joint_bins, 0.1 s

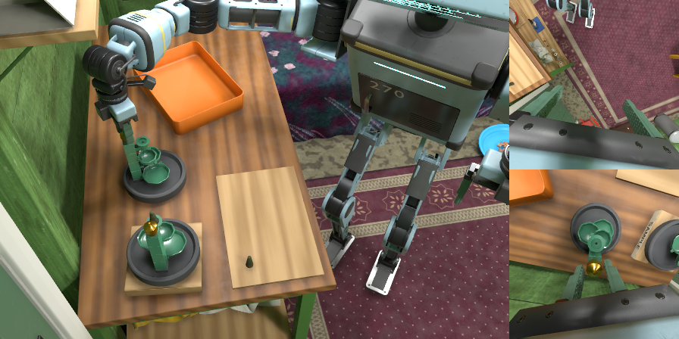R joints 130 59 -101 61 -84 94 -156, 561 -544 999, 0 0 -100, 38 93 0, 37. L joints -8 133 53 108 125 -87 49, 440 263 1124, 0 0 -100, 0 100 0, 110. Torso joints 407. Base. Camera 1113 160 1880, -54 -33 -77, -52 85 0

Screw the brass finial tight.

128 128 128 128 128 128 127 41 128 128 128 128 128 128 128 255 128 128 128 128
